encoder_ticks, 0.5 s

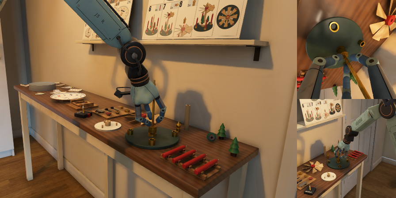R joints 14 10 111 24 24 -31, 515 -93 70, 43 2 -90, 90 -3 43, 22, tips 0 -19 147, 16 9 146, -16 10 147. Torso joints 124. Base. Camera -22 -582 305, 71 67 -22, 69 -72 4
2203,2162,3311,2315,2326,1694,22,0,-19,147,16,9,146,-16,10,147,124,0,0,2048

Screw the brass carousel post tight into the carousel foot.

2206,2114,3231,2234,2467,1742,22,0,-19,146,16,9,146,-17,10,147,124,0,0,2048
